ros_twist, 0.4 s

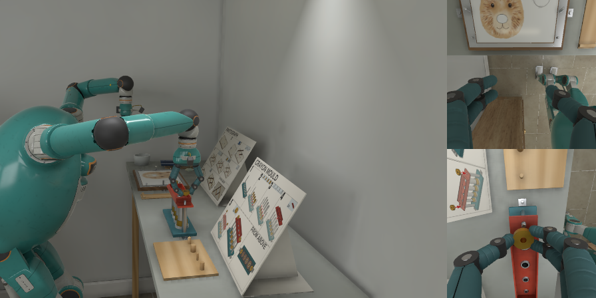R 495 -294 971, 0 1 -100, -100 -6 0, 19, tips 0 -18 144, 12 18 146, -12 18 146. L 303 360 1045, 0 0 -100, 0 -100 0, 70, tips 0 44 146, 12 -43 147, -12 -43 147. Camera 304 -1698 1392, 21 96 -19, 98 -21 4

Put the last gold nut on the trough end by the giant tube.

right_twist: {linear: {x: -0.003, y: -0.019, z: -0.016}, angular: {x: 0.00, y: 0.00, z: 0.00}}
right_gripper: {position: 0.004}
right_thumb: {thumb_x: 0.000, thumb_y: 0.000, thumb_z: 0.000}
right_index: {index_x: 0.000, index_y: 0.000, index_z: 0.000}
right_middle: {middle_x: 0.000, middle_y: 0.000, middle_z: 0.000}
left_twist: {linear: {x: 0.000, y: 0.000, z: 0.000}, angular: {x: 0.00, y: 0.00, z: 0.00}}
left_gripper: {position: 0.070}
left_thumb: {thumb_x: 0.000, thumb_y: 0.000, thumb_z: 0.000}
left_index: {index_x: 0.000, index_y: 0.000, index_z: 0.000}
left_middle: {middle_x: 0.000, middle_y: 0.000, middle_z: 0.000}
